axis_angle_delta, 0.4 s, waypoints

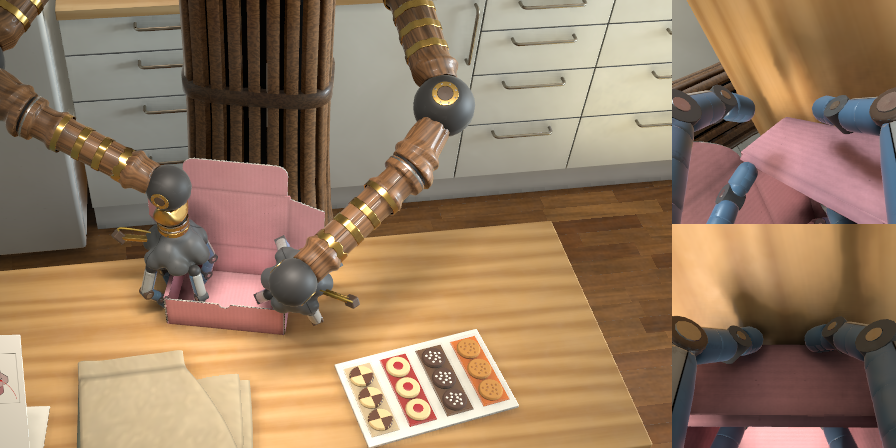R 582 -79 871, 0 2 -100, -69 72 1, 60, tips 0 -39 179, 39 0 179, 0 40 179, -41 0 179. L 574 156 920, -67 0 -74, 65 49 -59, 78, tips 0 47 179, 48 0 179, 1 -50 179, -48 -3 178. Base. Camera 1836 227 2365, -70 0 -71, -5 100 5

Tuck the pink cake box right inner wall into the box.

right position: -0.2 -0.2 -1.1; rotation: -0.99 0.10 0.00 1.6; gripper: 7.1; thumb: 0.0 0.0 0.0; index: 0.0 0.0 0.0; middle: 0.2 1.1 0.4; ring: -0.4 -0.2 0.2
left position: -0.4 0.4 -1.3; rotation: 0.83 0.01 0.56 5.0; gripper: 6.6; thumb: 0.0 -0.1 0.0; index: 0.0 0.0 0.0; middle: -0.2 0.3 0.0; ring: 1.4 0.9 -0.3
base: 0.0 0.0 0.0
